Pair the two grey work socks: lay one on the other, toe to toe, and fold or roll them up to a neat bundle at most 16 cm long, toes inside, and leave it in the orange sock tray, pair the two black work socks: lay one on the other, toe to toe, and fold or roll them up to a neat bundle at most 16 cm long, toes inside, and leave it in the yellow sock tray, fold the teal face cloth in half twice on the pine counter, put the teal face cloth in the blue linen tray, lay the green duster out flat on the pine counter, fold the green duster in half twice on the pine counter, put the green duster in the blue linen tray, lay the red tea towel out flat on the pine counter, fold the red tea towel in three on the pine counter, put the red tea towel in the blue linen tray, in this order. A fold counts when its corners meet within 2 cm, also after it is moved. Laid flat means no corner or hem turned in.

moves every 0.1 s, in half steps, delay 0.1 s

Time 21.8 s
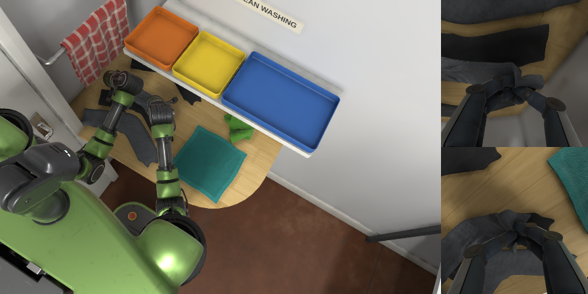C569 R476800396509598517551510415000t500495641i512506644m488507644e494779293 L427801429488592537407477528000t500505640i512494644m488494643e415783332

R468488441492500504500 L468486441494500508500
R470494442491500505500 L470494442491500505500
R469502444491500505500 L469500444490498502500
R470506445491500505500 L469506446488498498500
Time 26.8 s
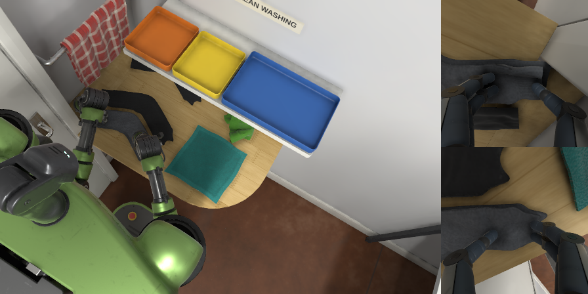C569 R462817361500600500555500416054t500463645i512534646m488534647e497786267 L404817400502599510402500520055t500536645i512461647m488468647e404786309

Li500513498m500511498
Lt500493499m500507499
Lt500498501i500504501m500504501
Lt500501502m500501501
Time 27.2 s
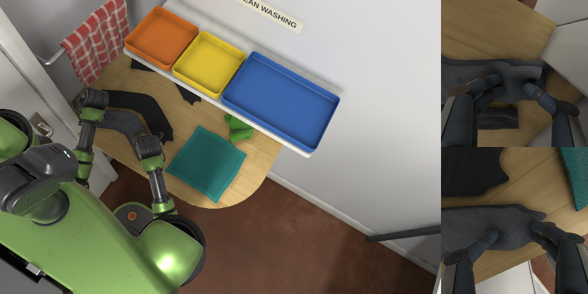C569 R462817361500600500555500416054t500463645i512535646m488535647e497786267 L404817400502599510402500520030t500523643i512473645m488479644e404786309

Lm500501501
hold
L501498498502500501500
L500494500
L500490500502500504500t500501500
L501486498502500504500
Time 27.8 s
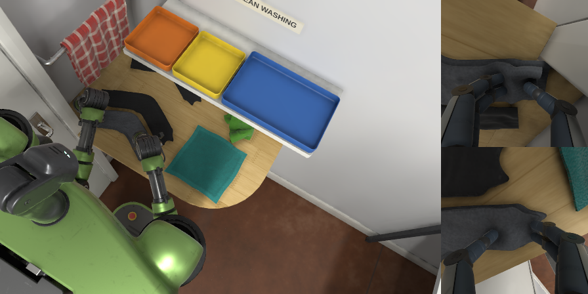C569 R462817361500600500555500416054t500463645i512535646m488535647e497786267 L404817400502599510402500520029t500524645i512475646m488481646e404786309

L503484500503500505500
L503482500505500507500t500504501i500497501m500491501
L504480501506502508500t500511501i500490501m500484501
L506480502506502508500
